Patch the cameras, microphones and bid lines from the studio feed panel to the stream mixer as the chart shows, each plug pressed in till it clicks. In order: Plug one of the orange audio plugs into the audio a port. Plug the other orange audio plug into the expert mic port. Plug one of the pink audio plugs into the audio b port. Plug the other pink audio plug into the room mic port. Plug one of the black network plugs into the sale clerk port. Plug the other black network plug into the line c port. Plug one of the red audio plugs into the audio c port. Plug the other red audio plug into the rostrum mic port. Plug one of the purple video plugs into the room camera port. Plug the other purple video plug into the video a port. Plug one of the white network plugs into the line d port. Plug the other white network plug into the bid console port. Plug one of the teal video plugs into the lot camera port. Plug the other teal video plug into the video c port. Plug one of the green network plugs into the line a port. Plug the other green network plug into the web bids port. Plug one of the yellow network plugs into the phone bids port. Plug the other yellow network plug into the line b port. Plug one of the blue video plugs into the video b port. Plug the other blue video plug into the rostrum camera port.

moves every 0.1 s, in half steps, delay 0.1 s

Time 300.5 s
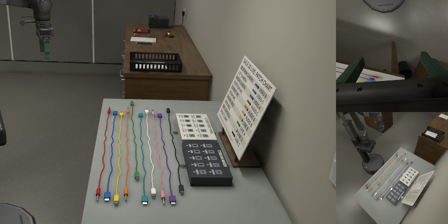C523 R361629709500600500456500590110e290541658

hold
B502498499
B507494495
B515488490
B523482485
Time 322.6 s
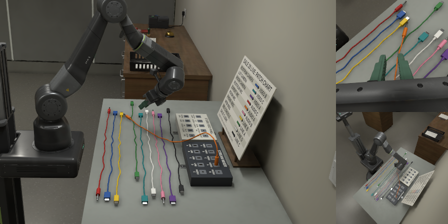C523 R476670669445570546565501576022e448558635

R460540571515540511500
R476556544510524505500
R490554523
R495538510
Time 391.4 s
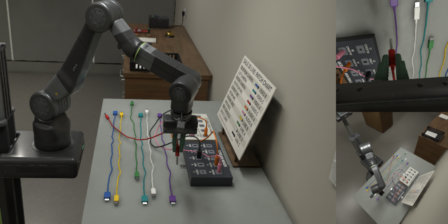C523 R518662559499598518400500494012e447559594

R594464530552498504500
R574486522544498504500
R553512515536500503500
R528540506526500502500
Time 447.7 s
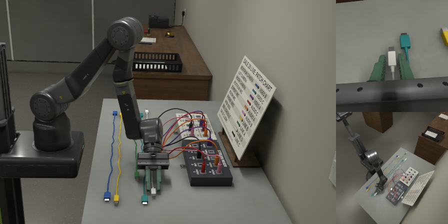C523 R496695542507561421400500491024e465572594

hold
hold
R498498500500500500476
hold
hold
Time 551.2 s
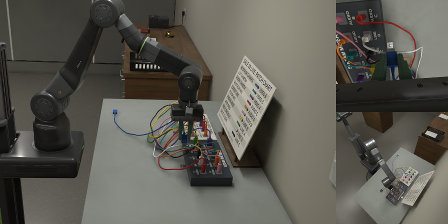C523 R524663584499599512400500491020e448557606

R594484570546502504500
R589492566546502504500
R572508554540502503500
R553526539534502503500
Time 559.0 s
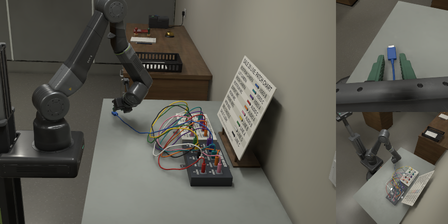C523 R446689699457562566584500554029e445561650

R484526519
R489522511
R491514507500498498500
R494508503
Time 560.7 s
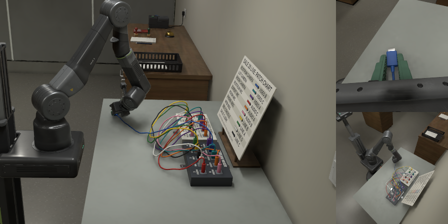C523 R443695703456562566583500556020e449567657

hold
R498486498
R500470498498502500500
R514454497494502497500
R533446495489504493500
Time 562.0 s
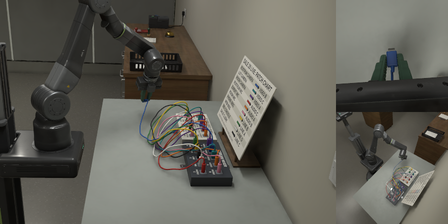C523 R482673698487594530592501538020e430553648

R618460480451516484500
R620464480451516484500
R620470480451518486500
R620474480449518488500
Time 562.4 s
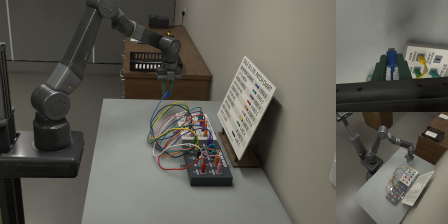C523 R508664694501600496597500526020e438559656

R618482482449516490500
R610490483451516490500
R590506486456512492500
R565524489464508495500
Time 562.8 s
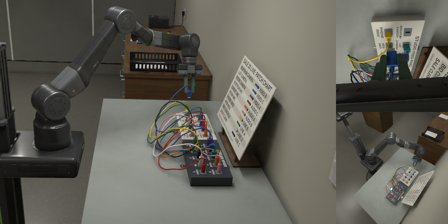C523 R534659690505592460599500513020e454579669

R537546493474506498500
R516562495480502498500
R504566498486500499500
R498562500490500499500
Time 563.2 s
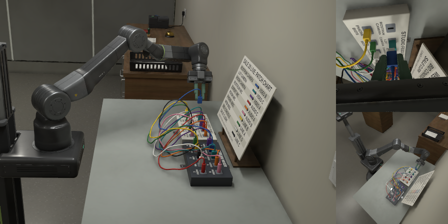C523 R543668689505581442600500508020e464597677

R498546498
R498528498
R496512498
hold
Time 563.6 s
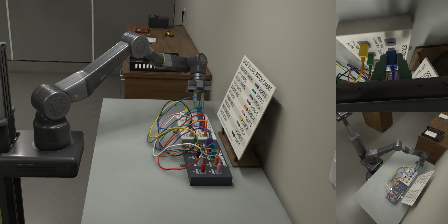C523 R544678689505578438600500508020e466604680

hold
hold
R500500498
R500504500
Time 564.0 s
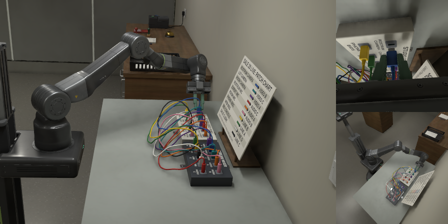C523 R543679689505579438600500508020e466604680

R498510500
R498512500
R498514498
R498514496
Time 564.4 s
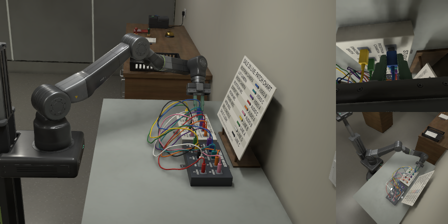C523 R544681690505579438600500508020e466605680

R498518498502498500500
R498518496
R500518496
R500518496
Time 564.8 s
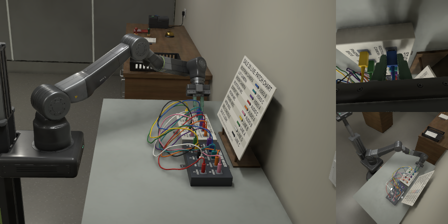C523 R543683690506578438600500509020e467606681

hold
hold
R498506498
R498502498502500500512
R498500498
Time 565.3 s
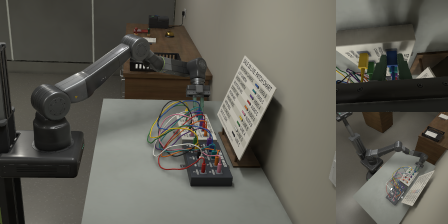C523 R543683690506578438600500509020e467606681

hold
hold
hold
R498496498
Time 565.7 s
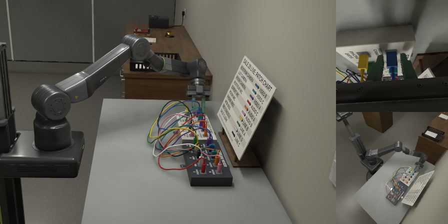C523 R544684690505579439600500509032e467606681

hold
hold
R497488506
R497472516502500500500
R496450528510500501500
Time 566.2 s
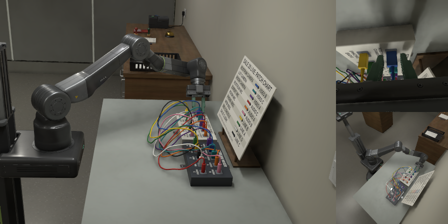C523 R544683690505579439600500509032e466606681

R495428532522500502500
R493408534536500503500
R491398529546498504540
R480402518542492506540
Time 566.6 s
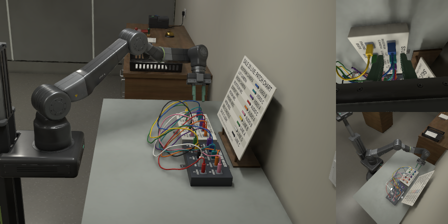C523 R543669697504587452600500509032e463598678

R464414503532484505540
R443434481516474503540
R427448462504464500540
R414460449494456497540
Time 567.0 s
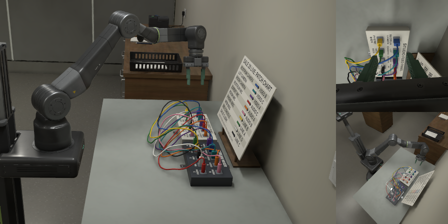C523 R536651698506596474598500521066e454577668

R407466442488452495526
R405470438487452493500
R407472438487452493500
R411472440489454493500
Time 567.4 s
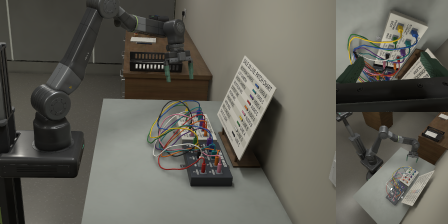C523 R517643687519594472585499553110e433557655

R418474449491458493500
R439480461493468493500
R462488475494480496500
R483496489
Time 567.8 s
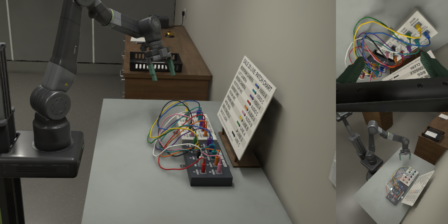C523 R500638676533590473564499577110e415546641

hold
hold
hold
hold
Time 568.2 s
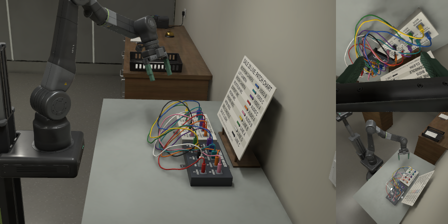C523 R498638675535590473561500579110e412545639

hold
hold
hold
hold
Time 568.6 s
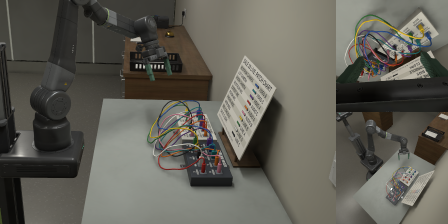C523 R498638675534590473562500579110e413545640

hold
hold
hold
hold
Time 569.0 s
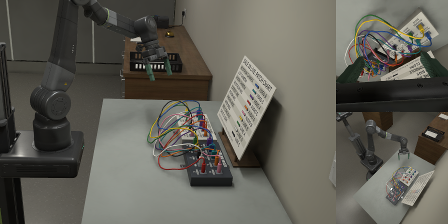C523 R498638675534590473562500579110e413545640

done
